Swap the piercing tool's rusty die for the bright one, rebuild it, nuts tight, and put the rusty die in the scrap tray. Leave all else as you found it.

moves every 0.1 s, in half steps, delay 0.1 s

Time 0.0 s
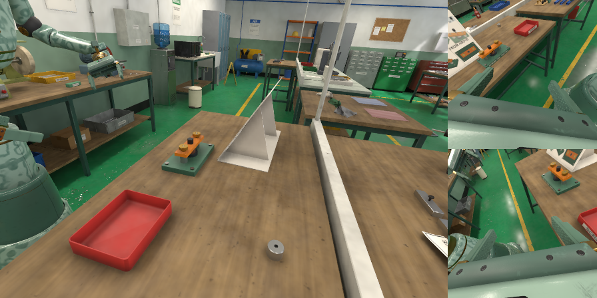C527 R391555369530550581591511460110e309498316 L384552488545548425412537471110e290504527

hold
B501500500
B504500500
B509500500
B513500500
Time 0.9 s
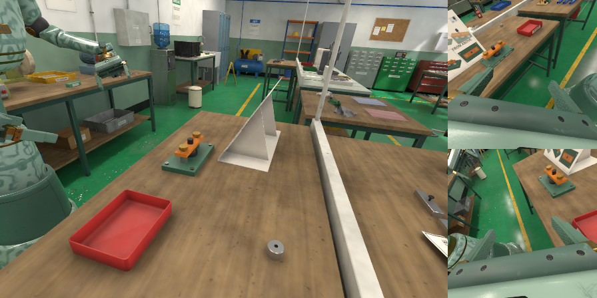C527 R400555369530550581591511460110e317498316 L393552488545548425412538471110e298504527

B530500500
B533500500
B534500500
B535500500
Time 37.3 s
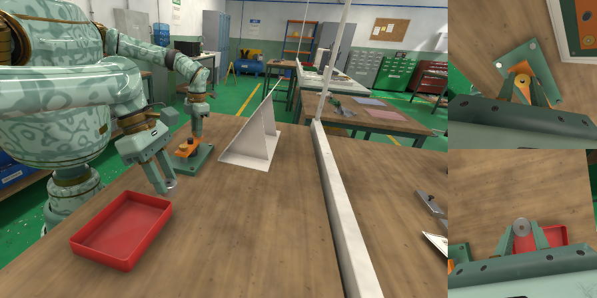C527 R478572347538592491478499402034e410517297 L481587449500600500564500423029e449527513

L499500502502382501500
L499500502500382500500
L499500502500384500500
L499500502502382501500
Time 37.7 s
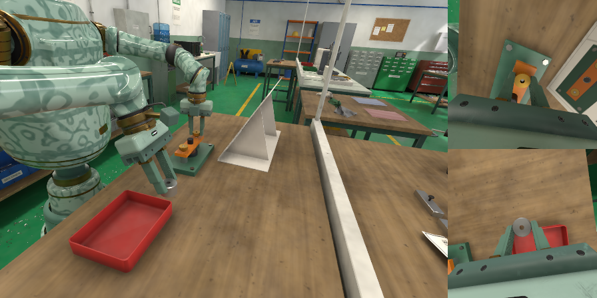C527 R478572347538592491478499402034e410517297 L481587449500600500600500501029e450522513

L499500502502382501500
L499500502500380500500
L499500502500382500500
L499498502500382500500
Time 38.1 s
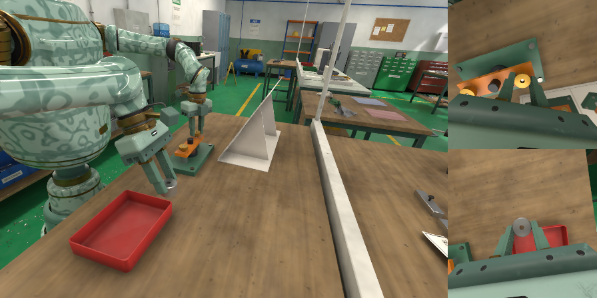C527 R478572347538592491478499402034e410517297 L481587449500600500563500578029e451516513

L499498502500380500500
L499496502500382500500
L499494502500382500500
L499494502500382500500e501476494
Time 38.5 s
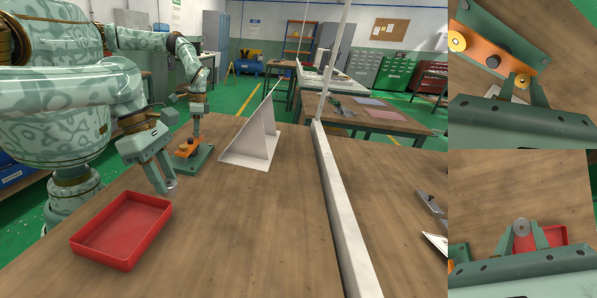C527 R478572347538592491478499402034e410517297 L481587449500600500479500598029e452510511

L499494502501388498500
L499496502501432498500
L499496502500476500500
hold
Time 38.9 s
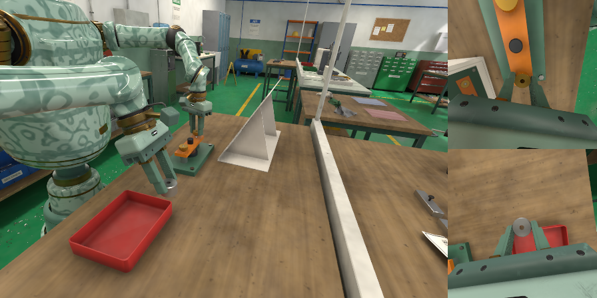C527 R478572347538592491478499402034e410517297 L481586449500600500419500558029e452506510

hold
L499494502
L499486502500506500500
L499476502500522500500
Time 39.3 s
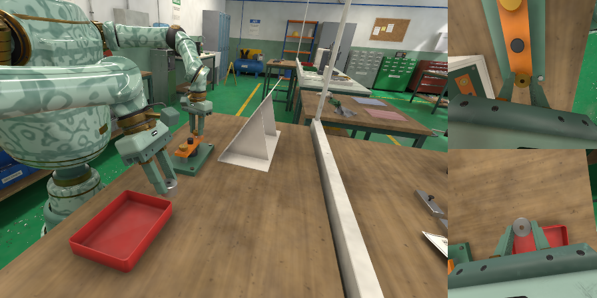C527 R478572347538592491478499402034e410517297 L481586449500600500418500557029e452505510

L499468502500540500500
L494466506500564500500
L487468511500584500500
L476478525500596500500
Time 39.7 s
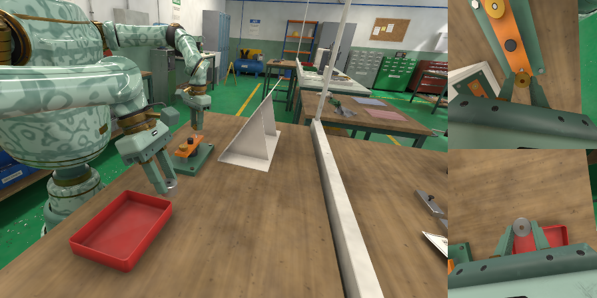C527 R478572347538592491478499402034e410517297 L481580450500600500438500579029e451504512

L466492538502602501500
L455502548502604501500
L449508554502606501500
L449514554499604502500
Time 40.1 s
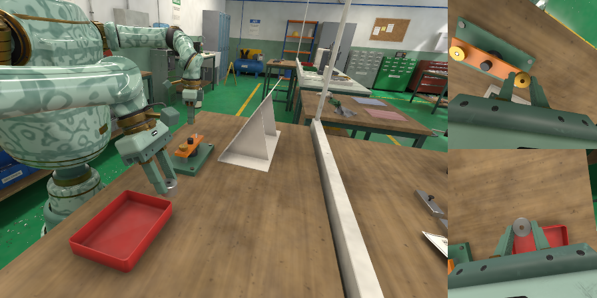C527 R478572347538592491478499402034e410517297 L474577457500600500508500600029e448507522

L453522551499604502500
L461536542500604500500
L471548529502604501500
L481560519502604501500
